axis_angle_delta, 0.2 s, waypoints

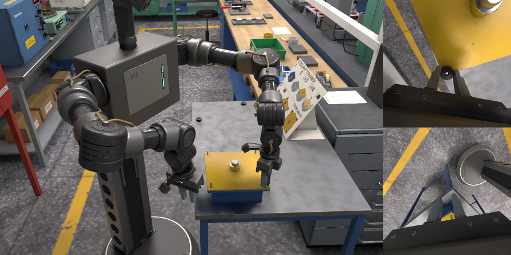R 431 -153 1017, -2 17 -98, -99 -16 0, 23. L 577 122 969, -1 0 -100, -11 99 0, 30. Base. Camera 957 -778 1814, -53 66 -54, 79 61 -3

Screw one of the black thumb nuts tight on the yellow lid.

right position: 0.0 0.0 0.0
left position: 0.0 0.0 -0.4; rotation: 0.00 -0.01 -1.00 28.2; gripper: 2.0
base: 0.0 0.0 0.0
